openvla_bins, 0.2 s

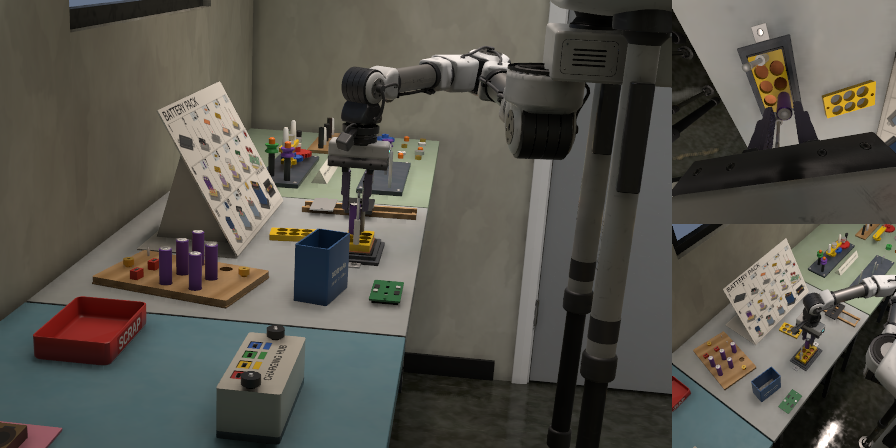R 37 -39 1791, -6 96 27, -99 -9 11, 27. Base. Camera 548, 4 -96 -28

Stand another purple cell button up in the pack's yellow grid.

128 124 127 128 128 128 81 128 128 128
